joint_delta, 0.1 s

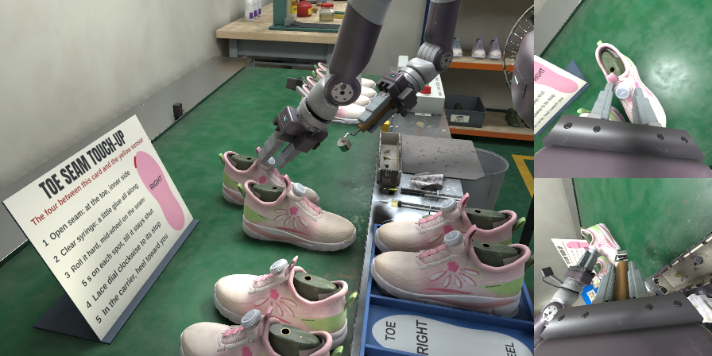R joints 37 42 59 75 -91 -53 -86, 417 -232 127, 49 63 -60, -37 -47 -80, 22. L joints -29 60 29 73 -133 24 -65, 560 -12 101, 62 0 -79, -55 -71 -43, 36. Torso joints 855. Base. Camera 197 795 512, 38 -80 -46, -91 -42 0

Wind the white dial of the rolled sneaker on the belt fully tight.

R501500500500500499500491 L498475555458523495735500 B500500500
